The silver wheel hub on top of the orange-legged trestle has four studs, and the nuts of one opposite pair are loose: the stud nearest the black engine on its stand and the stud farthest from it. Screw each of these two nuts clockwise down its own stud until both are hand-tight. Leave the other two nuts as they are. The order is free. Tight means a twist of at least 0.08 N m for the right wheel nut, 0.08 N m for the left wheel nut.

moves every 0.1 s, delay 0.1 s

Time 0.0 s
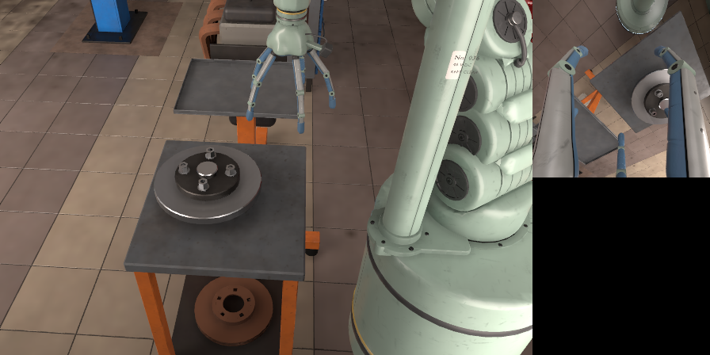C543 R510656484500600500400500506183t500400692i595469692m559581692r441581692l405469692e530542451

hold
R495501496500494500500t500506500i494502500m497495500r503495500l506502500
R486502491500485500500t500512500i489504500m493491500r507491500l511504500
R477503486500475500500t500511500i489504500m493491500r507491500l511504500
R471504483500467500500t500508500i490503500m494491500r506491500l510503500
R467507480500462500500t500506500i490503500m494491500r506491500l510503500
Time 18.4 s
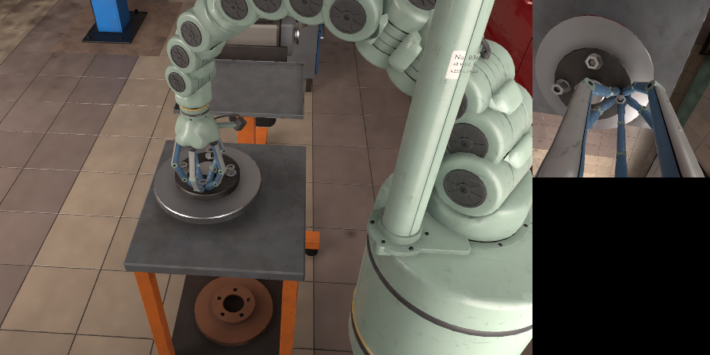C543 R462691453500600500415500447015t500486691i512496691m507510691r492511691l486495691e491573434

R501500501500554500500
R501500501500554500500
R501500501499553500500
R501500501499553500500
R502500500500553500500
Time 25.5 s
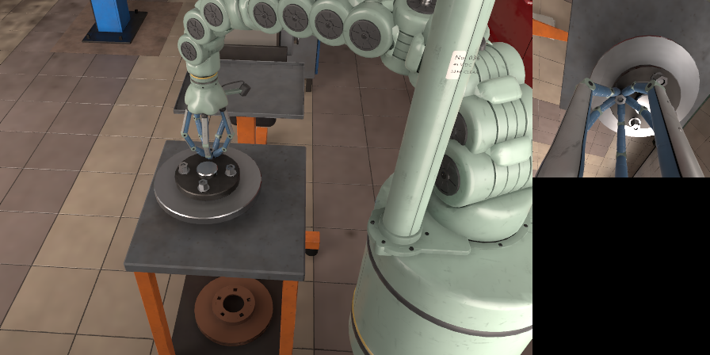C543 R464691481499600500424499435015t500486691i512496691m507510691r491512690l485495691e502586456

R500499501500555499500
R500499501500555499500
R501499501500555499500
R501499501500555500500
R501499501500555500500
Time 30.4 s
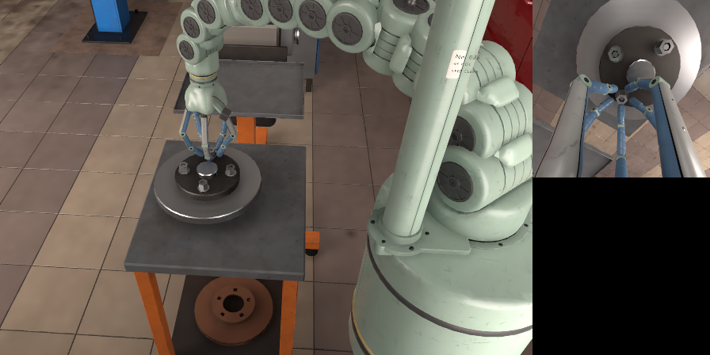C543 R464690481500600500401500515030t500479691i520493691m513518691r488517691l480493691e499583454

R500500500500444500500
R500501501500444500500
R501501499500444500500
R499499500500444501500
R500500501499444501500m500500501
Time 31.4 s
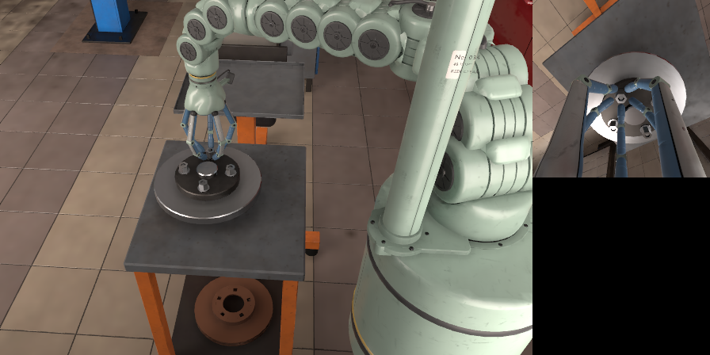C543 R464690481500600501501501400030t500479691i520493691m513517692r488517692l480493691e506592457

Rm499499500r501499500
R500500500500501500500t500504500i496501500m497496500r503495500l504501500
R500500500500502500500m497496500
R500500500500503500500t500504500i496501500m497495500r504495500l504501500
R500500500500504500500t500504500i496501500m497495499r504495499l505501500
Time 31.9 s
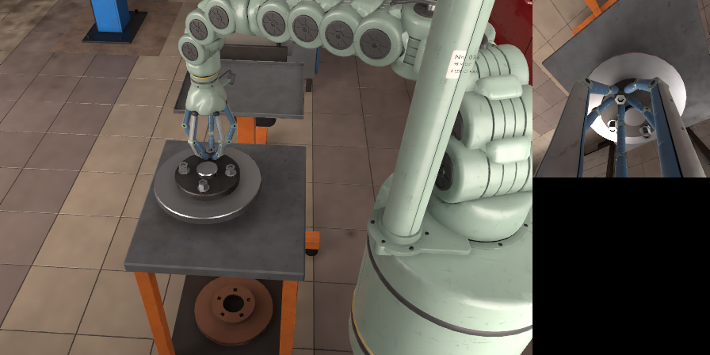C543 R464691481499600500500500400022t500482691i517494691m510514692r490513692l483494691e506592457

R500500500500508500500t500504500i496501500m497495500r501499499
R500500500500513500500t500501500i496501500m500499500l500500499
R500500500500524500500t500499500i496501500l500500499e494491499
R500500500500536500500t500507498i491503497m493491496r507490496l512504496
R499499501500546499500t500516494i483506492m487482491r513482492l522507492
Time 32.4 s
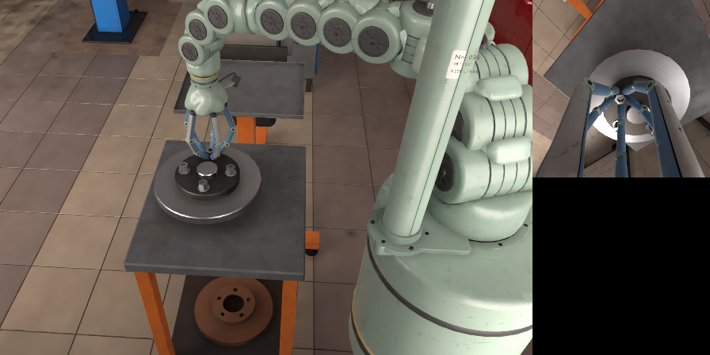C543 R464691481499600500471500404020t500483692i513496692m509512692r491513692l483495691e504588457

R499499500500552499500t500521491i474509486m482475485r519475486l529510487
R500500500500555500500
R500499500500556500500
R500499501500556500500i476508488m483476486
R500499501500555499500
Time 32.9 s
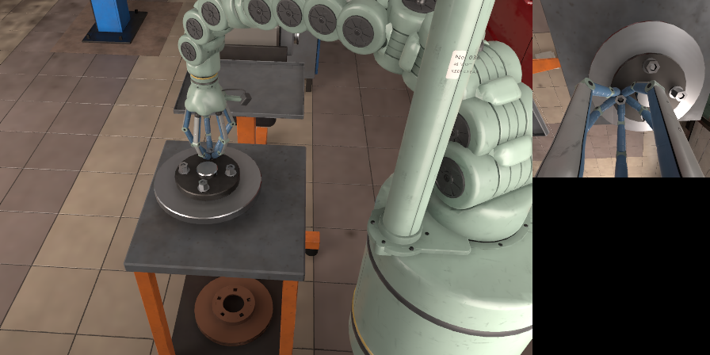C543 R464691481499600500404499470016t500486691i512496691m508511691r492512692l486495691e500584455

R500499501500555499500
R500499501500556500500
R501499501500556500500
R501499501500555500500
R501499501500555499500
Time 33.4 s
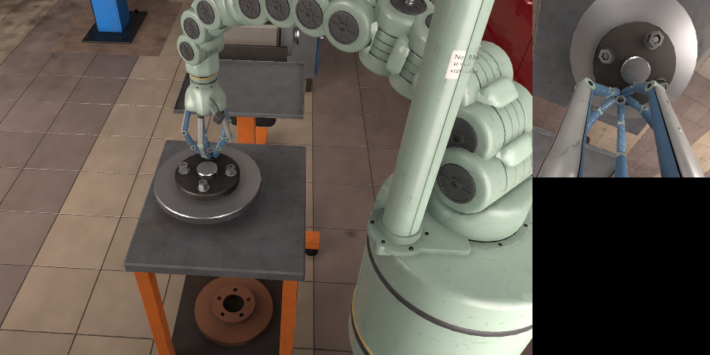C543 R464691481499600500425499566016t500486691i512496691m508511691r492512692l486495691e497582454

R502499501500556499500
R502499501500556500500
R502499500500556500500
R502499500500556500500i476509488r519475485l528510486
R502499500500555500500
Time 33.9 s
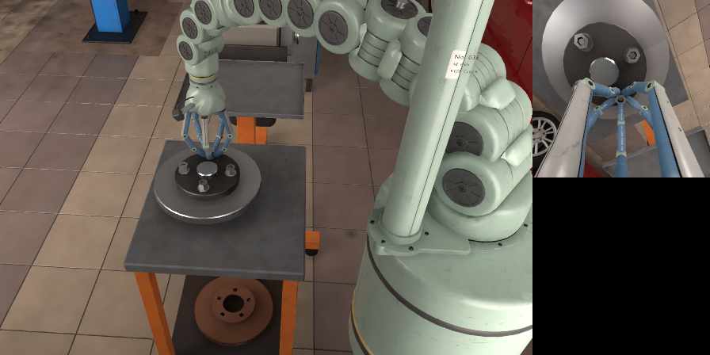C543 R464691481499600500508500600016t500486691i512496691m508511691r492512692l486495691e496582453

R502499499500555500500i477509489m483477487r519476486
R502499499499556499500i476509489r519476486
R502499499499556499500i476509489r519476486l528510487e498503494
R502499499500552500500i476509488r519476486l527510487
R501499498501533500500i476509488r519476486l527510487
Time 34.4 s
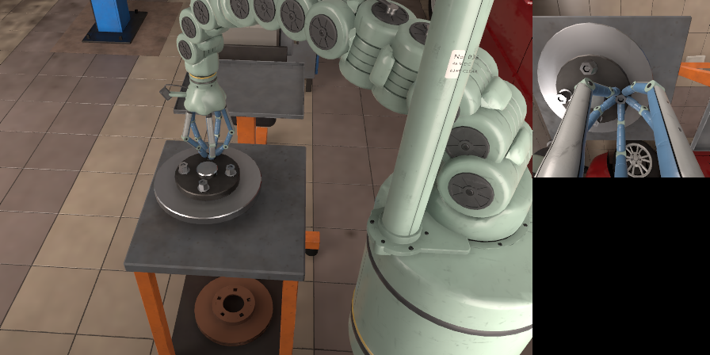C543 R464691482500600499593501536016t500486691i512496691m508511692r492511691l486495691e495583451

Ri476509488r519476486l527510487
R501499499i476510488r519476486l527510487
Ri476510488r519476486l527510487
R500500500500500500500i476510488r519476486l527510487
Ri476510488r519476486l527510487
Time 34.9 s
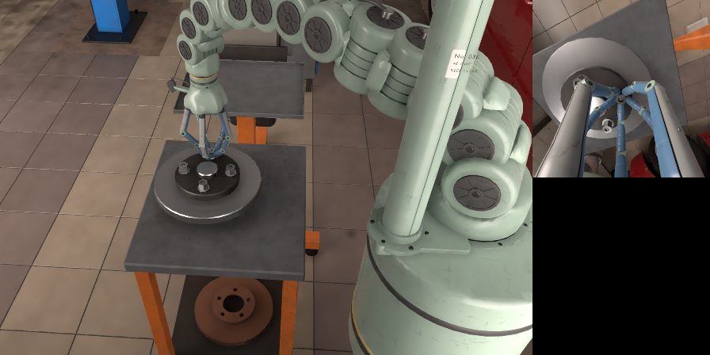C543 R464691482500600500599500517016t500486691i512496691m508511691r492511691l486495691e494583450

Ri476510488r520476486l528510487
Ri476510488r520476486l528510487
Rt500516493i480508490m486480489r517480488l524509489
R501499499500499500500t500507497i491504496m494491496r507491496l510504496
R501499499500498500500t500499500i501500500m500501500r500501500l499500500
R501499499500497500500t500499500
R501500499500495500500t500499500i501500500m501501500r499501500l499500500
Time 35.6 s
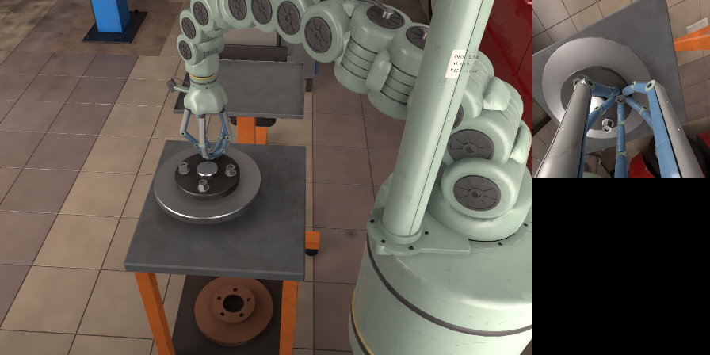C543 R464691482499600500598500518018t500485691i513496691m509512692r491512692l485495691e494583450

R500500499500486500500t500499500i501500500m501501500r499502500l498499500
R500500499500476499500t500496500i504499500m503504500r497504500l496499500
R500500500500463499500t500495500i506498500m503504500r497504500l496499500
R500500500499452500500t500497500
R500500500499446500500t500499500i502499500
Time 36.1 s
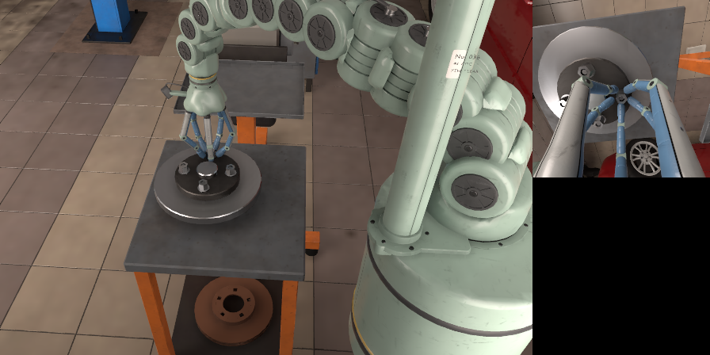C543 R464691481500600501586499551028t500480691i518494692m512516692r488516692l481494692e494582451

R501500500500444500500
R500500500500444500500
R501500500499444500500
R500500500499444500500
R500500500500444500500
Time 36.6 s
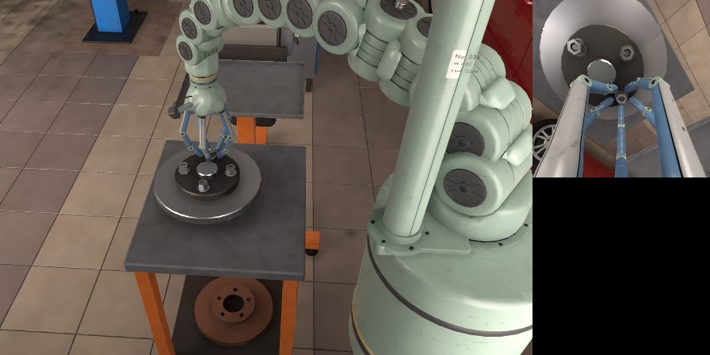C543 R464691481500600500491500600030t500479691i521493692m513517692r488517692l480493692e496582453

R500500500500444500500
R500500500499444500500
R500500500499444500500
R500500500500444501500e504500502
R500500500500444501500m500500499
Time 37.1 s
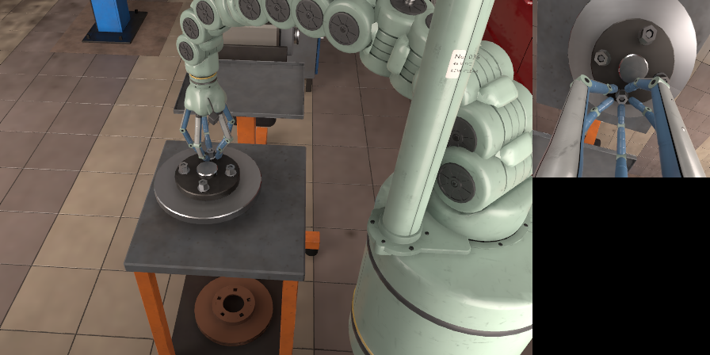C543 R464691481500600500415500552030t500479691i519494691m513517692r488517692l480493692e498583454

R499500500500443500500
R500500501500443500500
R500500500500444500500
R501500499500444500500
R500500501500444500500
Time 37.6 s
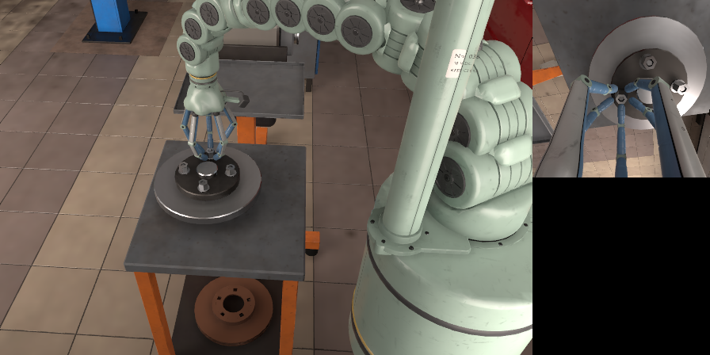C543 R464691481500600500417500444030t500479691i520493692m512516691r488517692l480493692e502586456

R500500501500444500500m501501501e509511504
R501501500499446500500
R500500500499463501500
R500500500500484501500
R500500500500497500500
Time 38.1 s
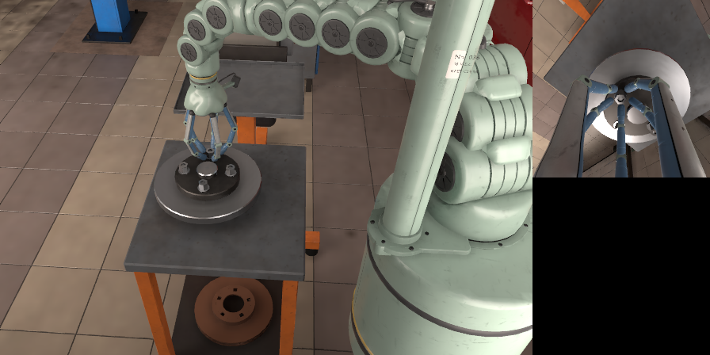C543 R464691481500600500488500401030t500479691i520493692m513517692r488517692l480493692e506591457

hold
Rt500502500i498501500m499498500r502498500l502501500
Rt500505500i495502500m497496500r504495500l505502500
R500500500500501500500t500505500m497496500
R500500500500503500500t500505500i495502500m497496500r504495500l505502500
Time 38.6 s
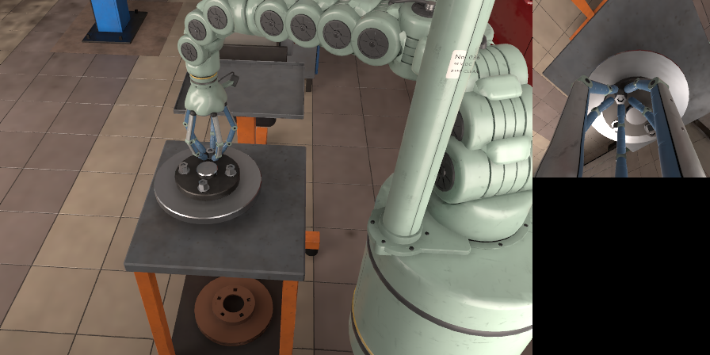C543 R464691481500600500488500401026t500481691i518494692m511516692r489515692l482494692e505591457

R500500500500504500500t500505500i495502500m497496500r501499499l505502500
R500500500500507500500t500501500i495502500m497496500l501500500
R500500500500512500500i499500500m499499500
R500500500500522500500t500508497i490503496m494492496r508489496l512504496
R499500500500533500500t500516493i481506490m489484491r514481491l522507490
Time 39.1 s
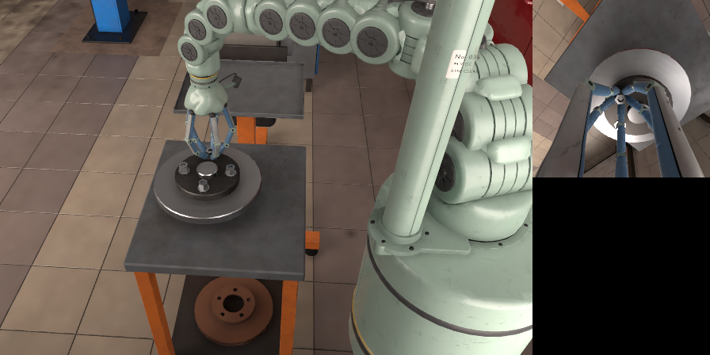C543 R464691481500600500477500403019t500484692i514496693m508512692r490514692l484495693e505590457

R500500500500543500500t500516493i479507490m488484491l523507490
R500500500500550500500t500517493i477507489m487482490r515480490l524508489
R500499500500552500500t500518492i475508488m485480488r516477488l526509487
R500499501500553499500t500520491i473509487m483478487r518475486l529509486
R500499501500553499500
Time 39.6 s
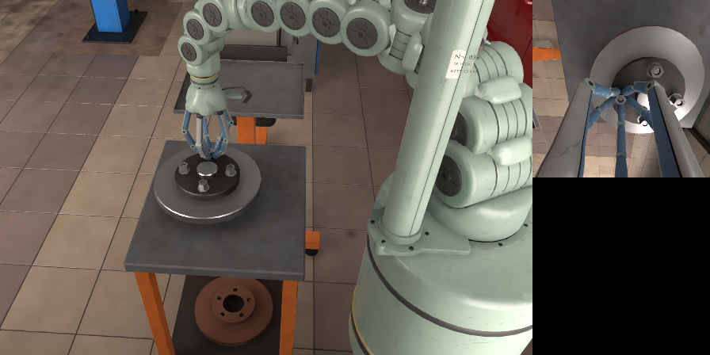C543 R464691481499600500414499448015t500486691i512496691m508510691r491512692l486495692e502586456

R500499501500554499500
R501499501500554500500
R501500501500553500500
R501499501500553500500
R501499500500553499500
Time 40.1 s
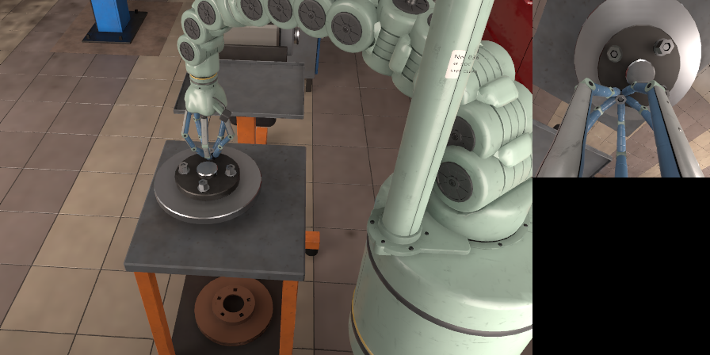C543 R464691481499600500414499551015t500486691i512496691m508510691r491512691l486495692e498582454

R501500500500553499500
R502500500500554500500
R502499500500554500500
R502499500500553499500
R502500500500545499500
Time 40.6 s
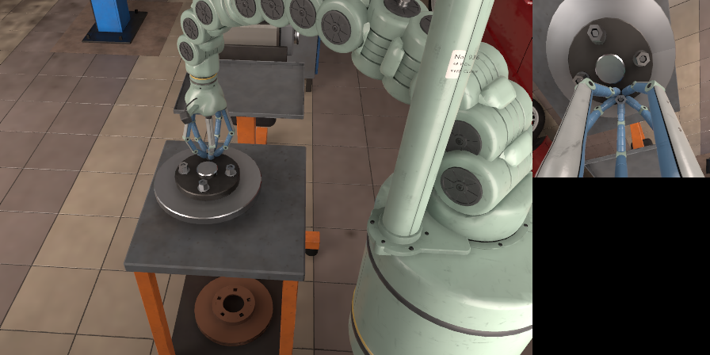C543 R464691482499600500496500600015t500486691i512496691m508510691r491512691l486496692e496582453

R502500499500536500500
R502499499500528500500
R502499499499524500500m483478487r517476487
R502500499500522500500
R502500499500521499500
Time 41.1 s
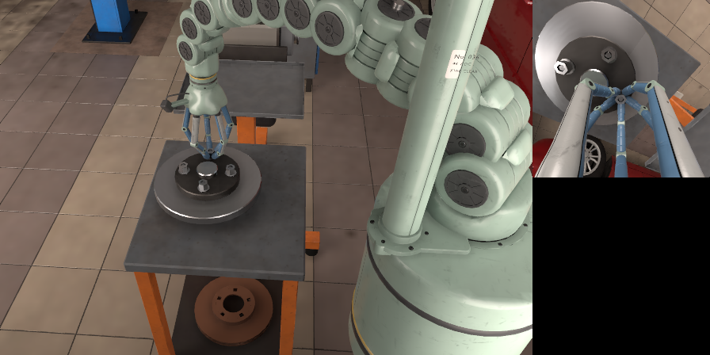C543 R464691482499600500553501585015t500486691i513496691m508510691r491512691l486495692e496582452

R501499499500521499500
R501499499500521500500
R502499499500517500500
R501499499499511500500
R501500499499508500500
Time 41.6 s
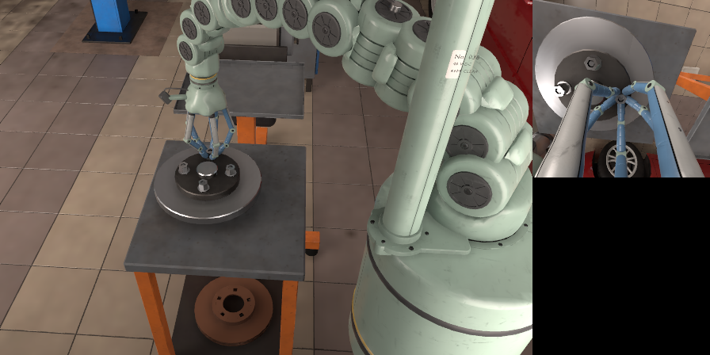C543 R464691482500600500577500564015t500486691i513496692m508510691r492512691l486496692e495582452

R501499499500507500500
R500500500500499500500
Ri471509485r516477487
hold
hold
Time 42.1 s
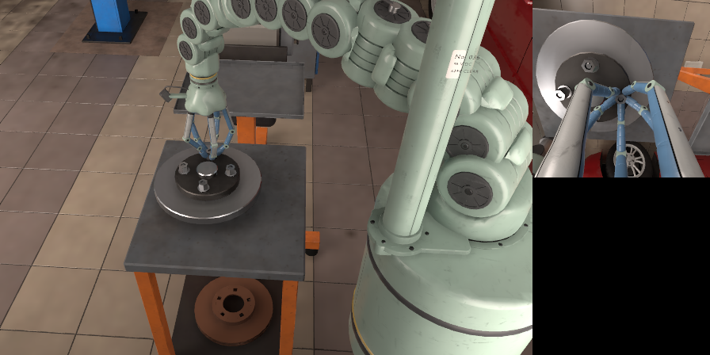C543 R464691482499600500580501560015t500486691i513496691m507510691r492512691l486496692e495582452

hold
R500500500500503500500
R500500500500506500500
R500500500500505500500
hold
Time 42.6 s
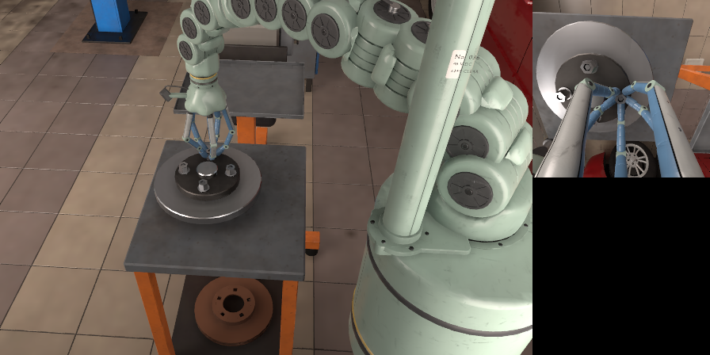C543 R464691482500600500583501556015t500486691i513496691m507510691r492511691l486495692e495583452

hold
R500499499t500515494i478507490m487483491r512482492l522507490
R500497499t500505498i492502497m496494497r504494497l508502497
R500494499t500499500i501500500m500501500r500501500l499500500
R500490499t500499500i501500500r499501500l499500500
R501484499t500498500i501500500m501501500r499501500l498499500
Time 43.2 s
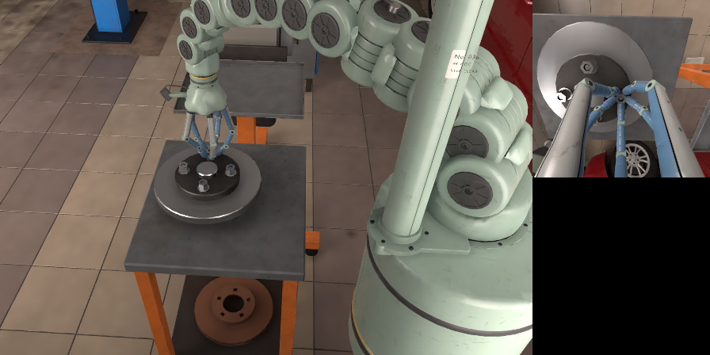C543 R464691482500600500583500555017t500485692i515495692m508512692r491512692l485495692e495582452

R502479498t500498500i501500500r499502500l498499500
R504471496t500494500i505498500m504505500r497505500l495498500
R507465494t500490500i510497500m507509500r494509500l490497500
R511463491t500486500i514495500m509513500r491512500l487496500
R514463487t500484500i516495500m510514500r490514500l484495500
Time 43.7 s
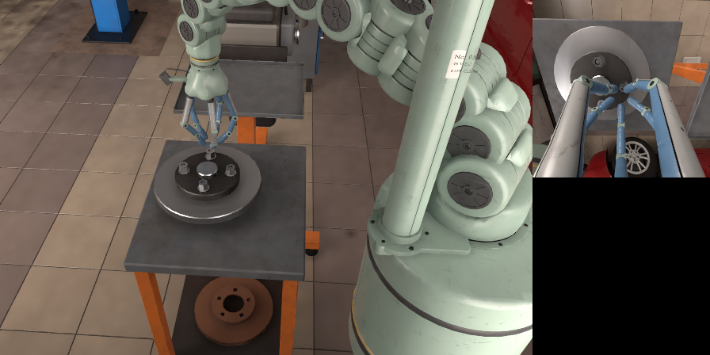C543 R466678480499600500583501555031t500478692i520493692m512517691r487517692l479493692e498570450

R515465486t500483500i517494500m511515500r490514500l484495500
R515470485499500498500t500483500i517494500m511515500r490514500l483495500
R512476488t500483500i517494500m510514500r490514500l483495500
R510484489t500483500i517495500m510514500r490514500l483494500
R506491495t500483500i517495500m510514500r490514500l483495500
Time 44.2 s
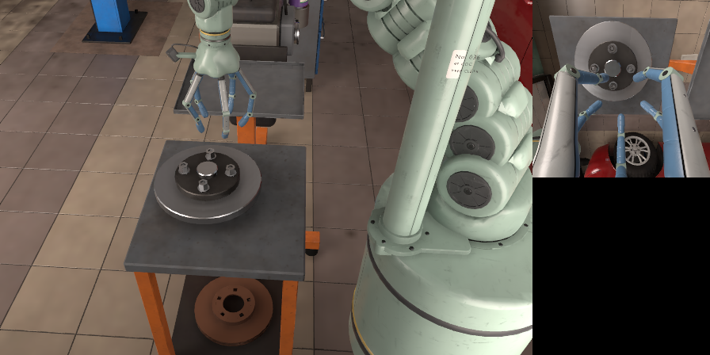C543 R474660472499600501584500555091t500447692i549484692m530542692r470542692l451484692e507550443

R502497499t500483499i517495499m510514499r490514499l483495499
Rt500483499i517495499m510514499r489515499l483495499
Rt500482500i517495500m510514500r489515500l483495500
Rt500484501i516495500m511515500r490514500l484495500
Rt500484501i516495500m510514500r490514500l484495500
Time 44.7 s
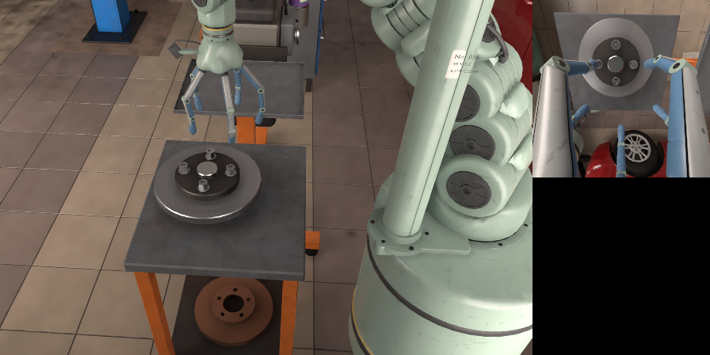C543 R475658471500600500583500555149t500418691i576475692m547564691r453565692l424475692e507550443

Rt500486501i516495500m510514500r490513500l484495500
Rt500492501
Rt500493499i505498500r497504500l495498500
Rt500498499
hold
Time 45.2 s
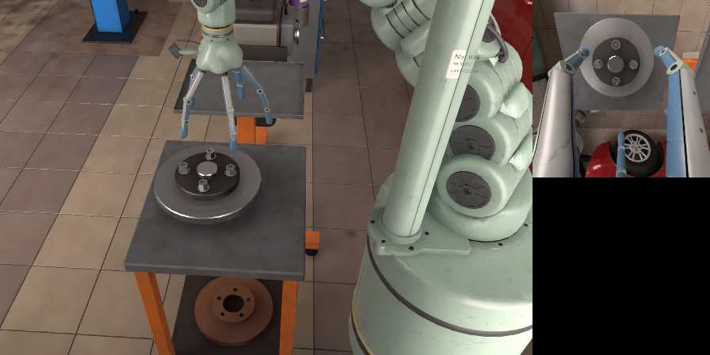C543 R475659471500600500583500555183t500401693i595469692m559581691r441581692l405469692e507550443

hold
hold
hold
hold
hold
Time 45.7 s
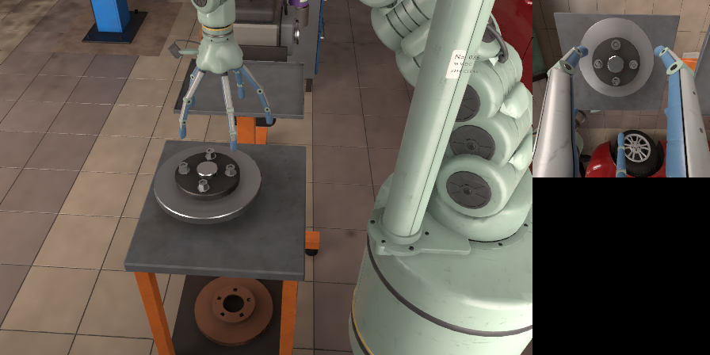C543 R475659471500600500583500555183t500400692i595469692m559581692r441581692l405469692e507550443

hold
hold
hold
hold
hold
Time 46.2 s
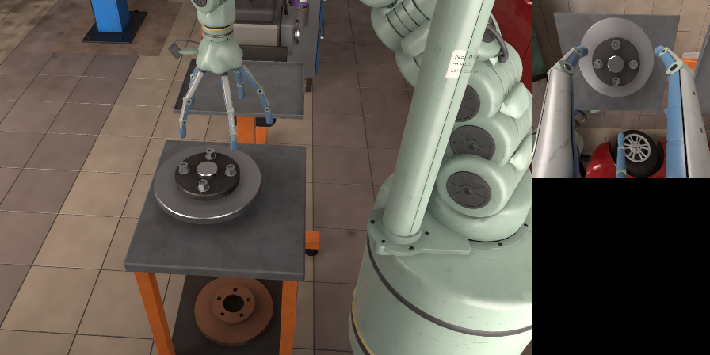C543 R475659471500600500583500555183t500400692i595469692m559581692r441581692l405469692e507550443

done
